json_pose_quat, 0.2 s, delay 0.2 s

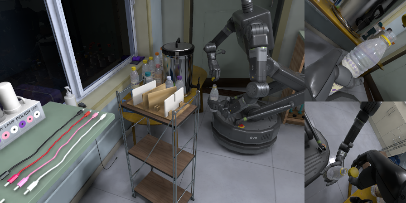R 291 63 588, 10 0 -100, -33 94 -3, 24, tips 15 27 124, 24 66 125, 6 66 125, -10 43 56, -22 42 50. L 270 35 407, -14 -99 -3, -99 14 3, 33, tips 18 -20 125, 24 -78 128, 4 -57 120, -14 -61 120, -28 -92 108. Base. Camera 537 1562 1278, 13 -85 -51, -99 -11 -6
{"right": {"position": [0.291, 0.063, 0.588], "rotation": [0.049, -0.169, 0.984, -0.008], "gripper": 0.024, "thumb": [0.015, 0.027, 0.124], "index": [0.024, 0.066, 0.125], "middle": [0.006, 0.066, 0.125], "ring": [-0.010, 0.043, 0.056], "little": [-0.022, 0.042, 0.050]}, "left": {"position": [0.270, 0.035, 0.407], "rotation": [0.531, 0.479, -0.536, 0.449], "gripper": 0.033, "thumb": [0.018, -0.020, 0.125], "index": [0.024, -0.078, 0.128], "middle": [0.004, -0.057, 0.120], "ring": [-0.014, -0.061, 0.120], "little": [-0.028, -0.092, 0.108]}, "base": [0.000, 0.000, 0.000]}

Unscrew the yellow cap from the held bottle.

{"right": {"position": [0.332, 0.045, 0.605], "rotation": [0.137, -0.039, 0.990, -0.022], "gripper": 0.008, "thumb": [0.016, 0.040, 0.121], "index": [0.023, 0.058, 0.123], "middle": [0.006, 0.060, 0.123], "little": [-0.021, 0.042, 0.051]}, "left": {"position": [0.302, 0.031, 0.375], "rotation": [0.563, 0.532, -0.501, 0.386], "gripper": 0.018, "thumb": [0.018, -0.028, 0.125], "index": [0.024, -0.075, 0.128], "middle": [0.004, -0.056, 0.119], "ring": [-0.013, -0.058, 0.119], "little": [-0.027, -0.091, 0.109]}}
